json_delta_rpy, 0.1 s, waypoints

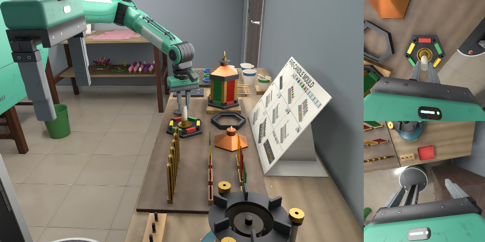R 404 -296 433, 0 0 -100, 0 -100 0, 110. L 512 373 111, 1 -1 -100, -94 -34 -1, 19. Base. Camera 594 -660 575, -8 89 -45, 100 7 -3

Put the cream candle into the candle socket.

{"right": {"position": {"x": -0.5, "y": 0.2, "z": 0.3}}, "left": {"position": {"x": 0.0, "y": 0.0, "z": -8.0}, "grip": 0.13}, "base": {"forward": 0.0, "left": -0.4, "turn_left": 0.0}}
